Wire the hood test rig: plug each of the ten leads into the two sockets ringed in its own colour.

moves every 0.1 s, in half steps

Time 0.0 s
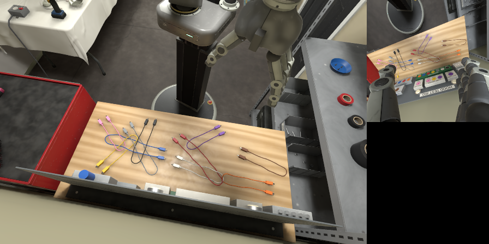C563 R536585332500600500585500447152t500408676i530590678m500590678r470590678e498500422

hold
Ri500503499r500503499
Ri500513494r500513494
Ri500521490r500521490
Ri500528482r500528482
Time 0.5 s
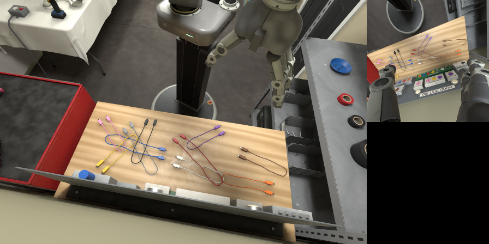C563 R536585332500600500585500447152t500408676i530606671m500590678r470606671e498500422

Ri500521485r500521485
Ri500512490r500512490
hold
Ri500508494r500508494
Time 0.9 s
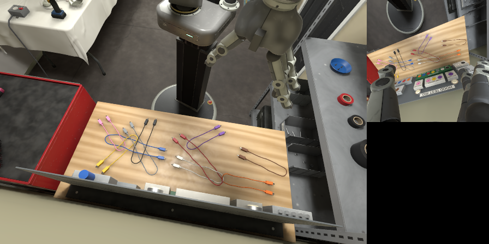C563 R536585332500600500585500447152t500407676i530618663m500590678r470618663e498500422

Ri500507494r500507494
Ri500505496r500505496 B503500506
Ri500503497r500503497 B511500520
B520501538
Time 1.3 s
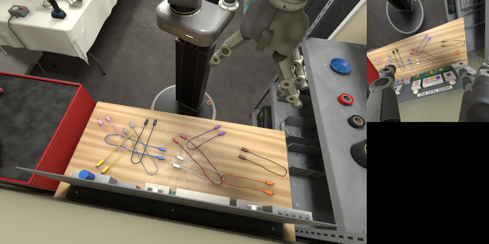C563 R540585331500600500587500451152t500407676i530623659m500590678r470623659e498500420

R501502496i500502498r500502498 B528501552
B532502558
R502500500i500504496r500504496 B531502558
B526501549
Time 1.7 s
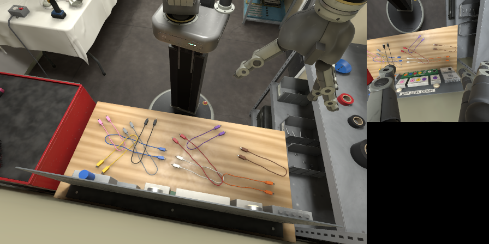C563 R558585326500600500594500467152t500407676i530622659m500590678r470622659e501500407

B519501534
B509500517
R496498502i500504496r500504496
hold
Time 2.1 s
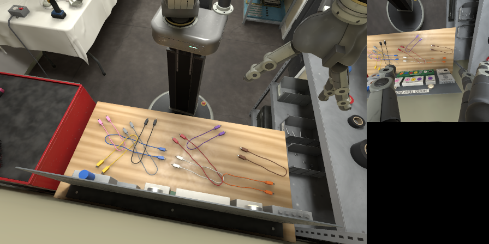C563 R562585326500600500596500471152t500407676i530622660m500590678r470622660e502500402

hold
hold
hold
hold
